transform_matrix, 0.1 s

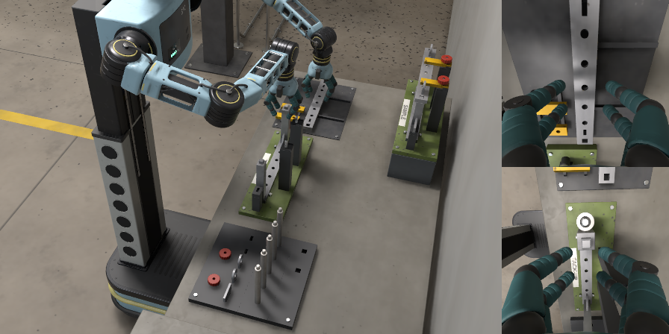R 412 105 167, 1 6 -100, 100 -1 1, 32, tips 19 -24 131, 19 24 131, -19 23 131, -19 -23 131. L 467 386 50, 0 0 -100, 100 -1 0, 50, tips 18 33 131, 19 -33 131, -19 -33 131, -19 33 131. Base. Camera 779 -1359 1319, -23 70 -68, 95 31 0
right matrix: 0.011 1.000 0.010 0.412 0.998 -0.012 0.057 0.105 0.057 0.010 -0.998 0.167; gripper: 0.032; thumb: 0.019 -0.024 0.131; index: 0.019 0.024 0.131; middle: -0.019 0.023 0.131; ring: -0.019 -0.023 0.131
left matrix: 0.008 1.000 -0.001 0.467 1.000 -0.008 -0.003 0.386 -0.003 -0.001 -1.000 0.050; gripper: 0.050; thumb: 0.018 0.033 0.131; index: 0.019 -0.033 0.131; middle: -0.019 -0.033 0.131; ring: -0.019 0.033 0.131
base: 0.000 0.000 0.000

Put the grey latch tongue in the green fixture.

right matrix: 0.157 0.987 0.016 0.410 0.986 -0.158 0.044 0.065 0.046 0.008 -0.999 0.193; thumb: 0.019 -0.023 0.131; index: 0.019 0.024 0.132; middle: -0.019 0.024 0.131
left matrix: 0.008 1.000 0.000 0.467 1.000 -0.008 -0.003 0.386 -0.003 0.000 -1.000 0.050; ring: -0.019 0.034 0.131
